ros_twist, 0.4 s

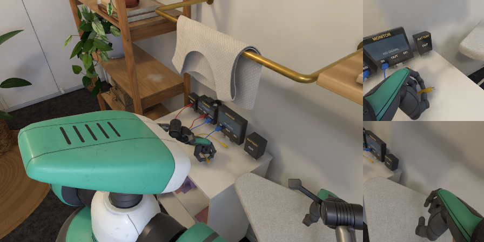R 432 -343 203, 0 15 -99, 100 0 0, 15, tips 17 25 106, 17 68 108, 7 43 74, -10 40 66, -21 39 59. L 529 87 20, -12 -39 -91, -95 32 -1, 1, tips 17 -34 107, 20 -55 108, 6 -45 62, -10 -42 56, -22 -42 51. Base. Camera -75 -315 868, 56 51 -65, 66 -75 -2

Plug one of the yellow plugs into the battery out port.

right_twist: {linear: {x: 0.000, y: 0.000, z: 0.000}, angular: {x: 0.00, y: 0.00, z: 0.00}}
right_gripper: {position: 0.015}
right_thumb: {thumb_x: 0.000, thumb_y: 0.000, thumb_z: 0.000}
right_index: {index_x: 0.000, index_y: 0.000, index_z: 0.000}
right_middle: {middle_x: 0.000, middle_y: 0.000, middle_z: 0.000}
right_ring: {ring_x: 0.000, ring_y: 0.000, ring_z: 0.000}
right_little: {little_x: 0.000, little_y: 0.000, little_z: 0.000}
left_twist: {linear: {x: -0.140, y: -0.174, z: 0.012}, angular: {x: 0.01, y: 0.03, z: 0.12}}
left_gripper: {position: 0.000}
left_thumb: {thumb_x: 0.001, thumb_y: -0.005, thumb_z: -0.004}
left_index: {index_x: 0.000, index_y: 0.006, index_z: -0.004}
left_middle: {middle_x: 0.000, middle_y: 0.000, middle_z: 0.000}
left_ring: {ring_x: 0.002, ring_y: -0.003, ring_z: -0.001}
left_little: {little_x: 0.000, little_y: 0.000, little_z: 0.000}
cmd_vel: {linear: {x: 0.000, y: 0.000}, angular: {z: 0.000}}
